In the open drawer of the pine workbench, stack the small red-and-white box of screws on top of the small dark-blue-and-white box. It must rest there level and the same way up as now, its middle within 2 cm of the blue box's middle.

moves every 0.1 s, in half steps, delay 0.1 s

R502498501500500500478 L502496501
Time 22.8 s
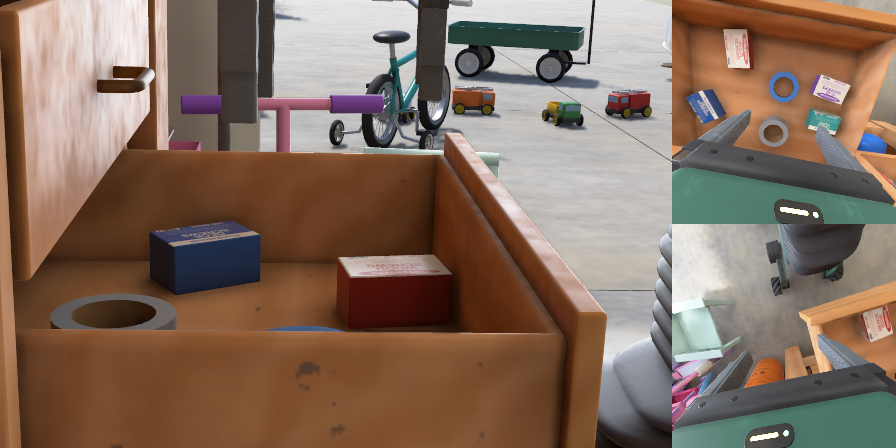C515 R527542560500600500496500400110e582418555 L485532460500600500496500400110e558433458

R498498488
R496498468500498500500
R491500447499496502500
R488504428501494503500
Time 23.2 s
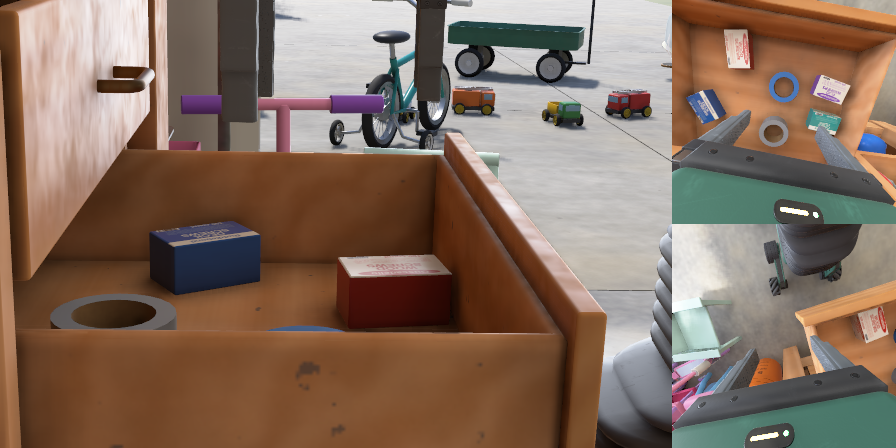C515 R527543555500600500497500400088e582418554 L485532460500600500496500400110e558433458

R483508413501492503500
R479514401499490502500
R480520395499488504500
R480524395499488504500
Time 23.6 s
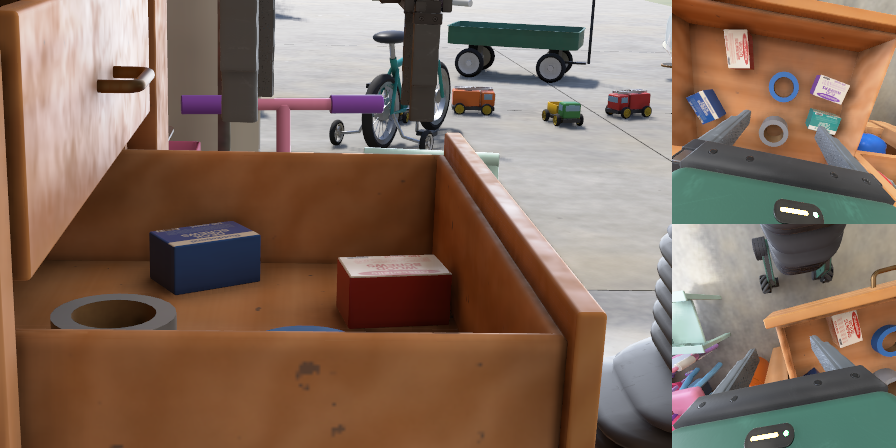C515 R522545536499600500503500400088e578421547 L485532460500600500496500400110e558433458

R480528399499488504500
R480534399499488504500
R481542402498488506500 L502498501
R483550409498488506500e463548459
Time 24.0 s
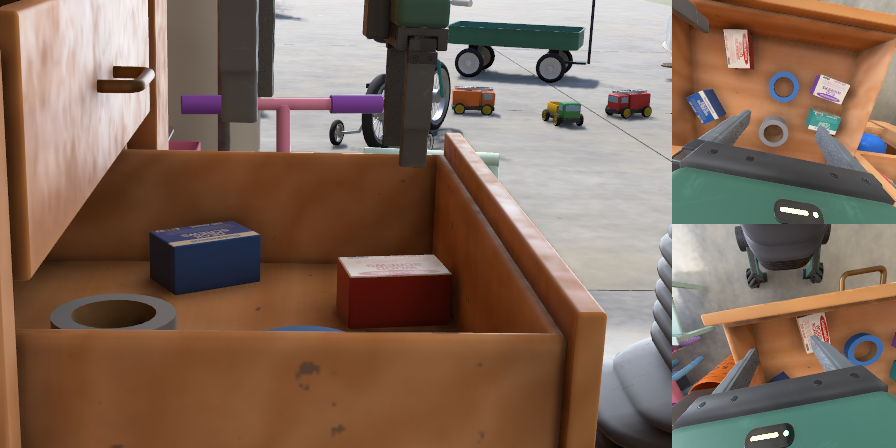C515 R518553514497600500512500401088e572427537 L485532460500600500496500400110e558433458

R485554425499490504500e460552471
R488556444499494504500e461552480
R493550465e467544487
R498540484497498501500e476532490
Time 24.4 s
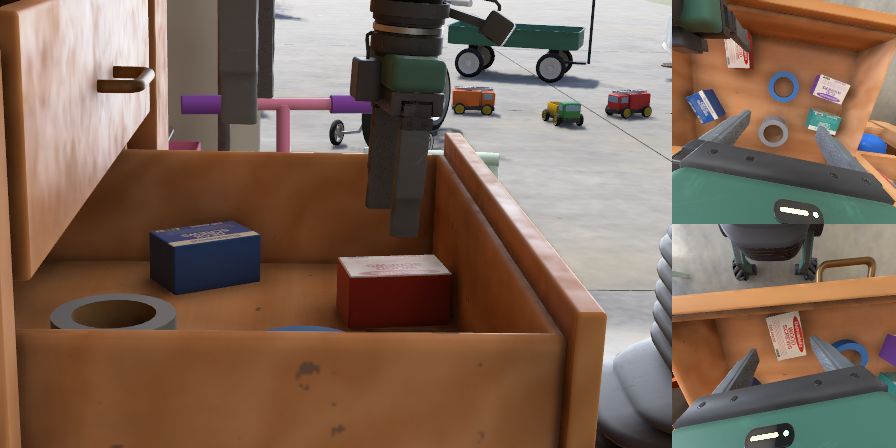C515 R515565498495600500519501402088e564438529 L485532459500600500496500400110e558433458

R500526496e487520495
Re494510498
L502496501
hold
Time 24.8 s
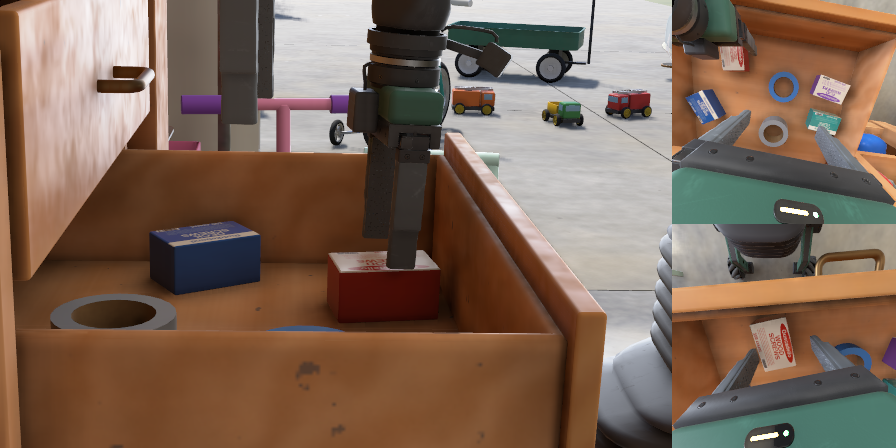C515 R514570497495600499519500402088e561443527 L485532459500600500496500400110e558433458

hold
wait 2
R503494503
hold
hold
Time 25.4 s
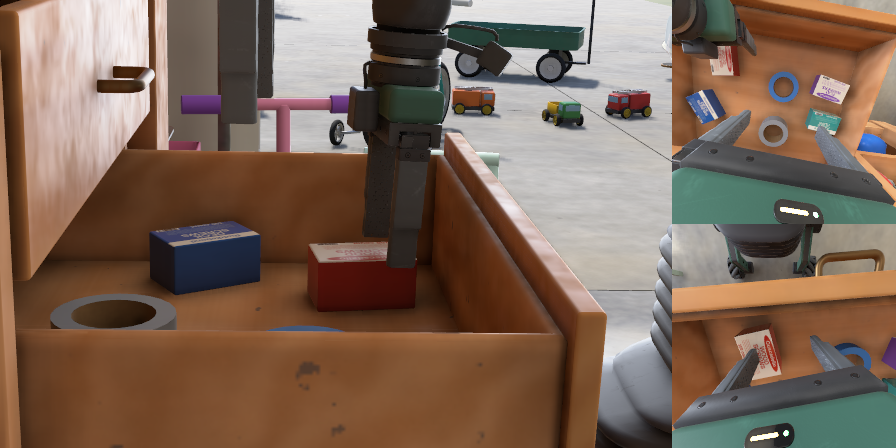C515 R514570497494600499519500402088e561442527 L485532459500600500496500400110e558433458

R501498503
R496496511
R488494523
R481492536500502500500
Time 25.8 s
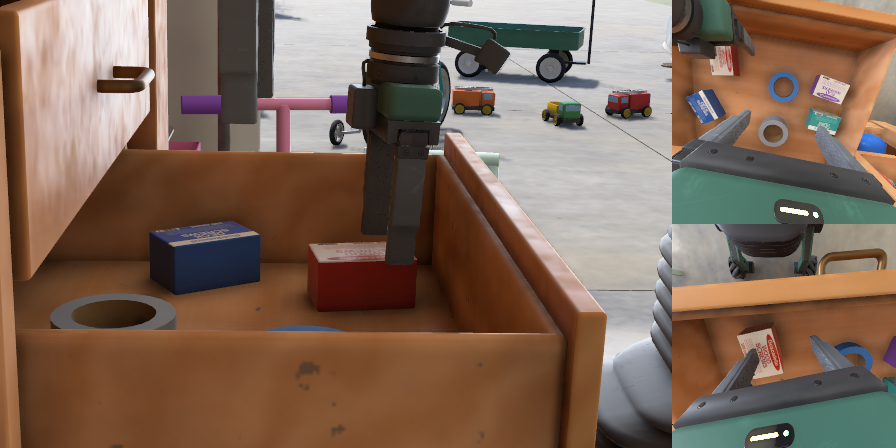C515 R514570499494600499519500402088e561442528 L485532459500600500496500400110e558433458

R478494543
R479500541501502498500
R485510533
R490524520
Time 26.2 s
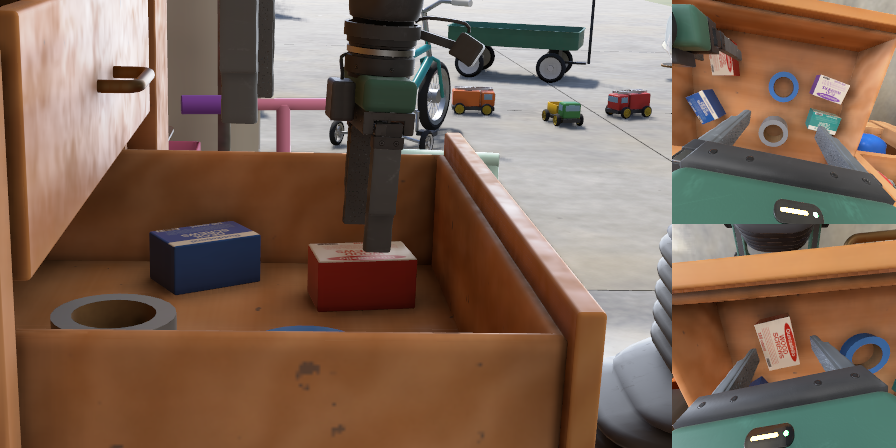C515 R509570507495600499518500402088e559443533 L485532459500600500496500400110e558433458

R496538509
R500542504
R502540501501500503488
R502532501
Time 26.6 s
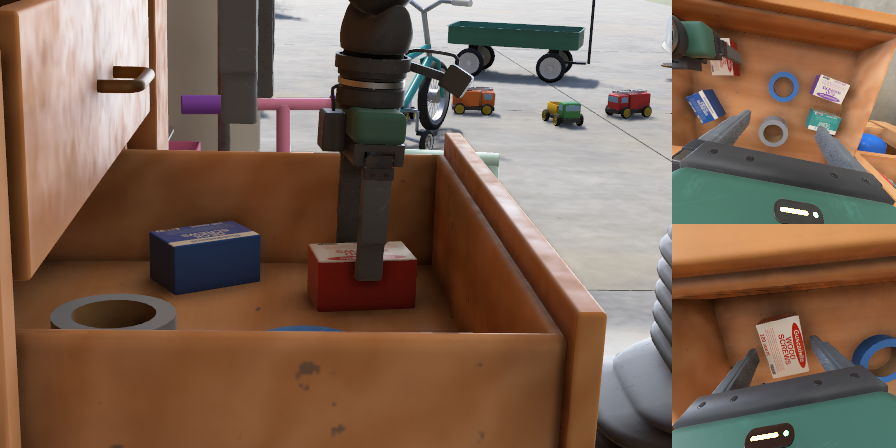C515 R508578509495600499518500402088e555448533 L485532459500600500496500400110e558433458

R502522501
R502510501
hold
R502498501
